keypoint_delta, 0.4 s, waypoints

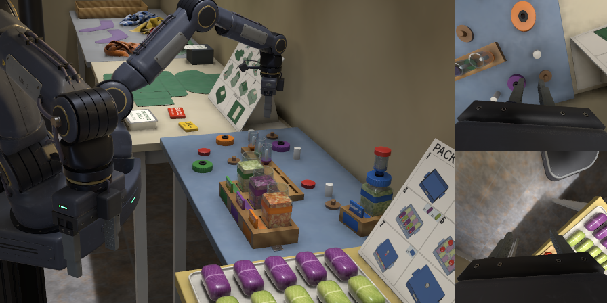R -185 505 786, 0 100 0, 47 0 88, 76. L 151 635 1857, -1 100 -1, 13 1 99, 28. Base. Camera 742, 1 39 92, 100 -3 0

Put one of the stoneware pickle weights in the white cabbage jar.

R500500500 L524557546500500501502501501 B500500500
